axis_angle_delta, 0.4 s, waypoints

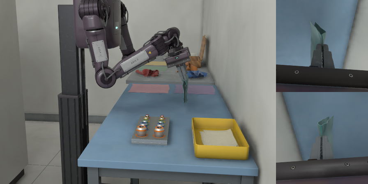R 478 -84 180, 34 0 -94, -94 -1 -34, 2. L 476 96 181, 34 0 -94, 94 1 34, 2. Base. Camera 521 -1693 493, -16 96 -23, 99 16 0

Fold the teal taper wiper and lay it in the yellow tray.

right position: 0.0 -0.2 0.0; rotation: 0.89 -0.44 -0.15 0.1; gripper: 0.0
left position: 0.0 -0.2 0.0; rotation: 0.92 -0.38 -0.03 0.2; gripper: 0.0
base: 1.0 -11.2 -2.2
